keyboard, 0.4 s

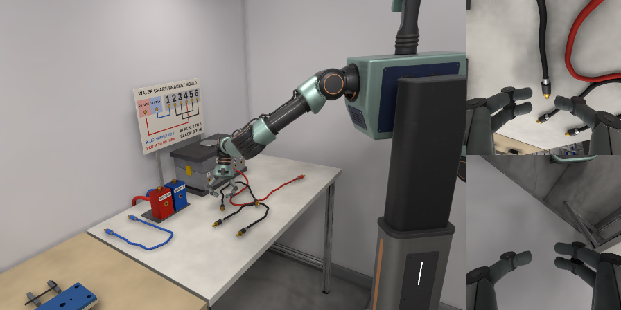R 782 546 1383, 1 93 37, -100 3 -5, 30, tips 0 -24 129, 12 23 130, -12 23 131. L -90 640 1242, -13 94 -33, 99 10 -11, 30, tips 0 24 130, 12 -23 130, -12 -23 130. Base. Camera 689, -2 34 94, 100 6 0

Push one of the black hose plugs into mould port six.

L> a1 f32 s12 q1 x4 thumb 0 -4 0 index 0 3 0 middle 0 3 0
